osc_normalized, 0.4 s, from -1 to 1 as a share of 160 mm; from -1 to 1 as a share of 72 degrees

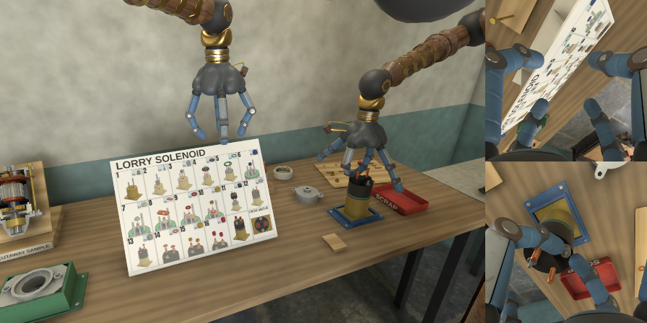R 436 -27 138, -4 8 -100, 34 -93 -9, 17, tips 0 -17 162, 139 0 164, 0 19 163, -135 0 166. L 504 384 319, 0 0 -100, -17 -99 0, 83, tips 0 51 179, 52 0 179, 0 -51 178, -52 0 179. Base. Camera -191 553 569, 86 -28 -43, -32 -95 -3

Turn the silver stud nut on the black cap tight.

[-0.002, 0.006, -0.001, 0.025, 0.009, 0.104, 0.92, 0.000, 0.016, 0.006, 0.034, 0.000, -0.033, 0.001, -0.048, -0.001, -0.044, 0.000, -0.035, 0.000, 0.000, 0.000, 0.000, 0.000, 0.000, 0.15, 0.000, 0.000, 0.000, 0.000, 0.000, 0.000, 0.000, 0.000, 0.000, 0.000, 0.000, 0.000, 0.000, 0.000, 0.000]
